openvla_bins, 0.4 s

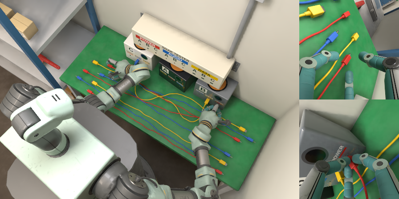R 318 40 1393, 46 -50 74, -24 73 64, 9, tips 0 -6 145, 14 8 147, -15 7 147. L -197 -171 1512, -66 -20 72, -51 -59 -62, 44, tips 0 30 146, 26 -15 146, -26 -15 146. Base. Camera 1372, -3 -38 -93

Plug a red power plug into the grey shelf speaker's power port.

123 135 127 148 140 124 45 128 119 129 130 129 129 126 131 128 128 128 128 128 128 128 79 128 128 128 128 128 128 128 128 128 128 128 128
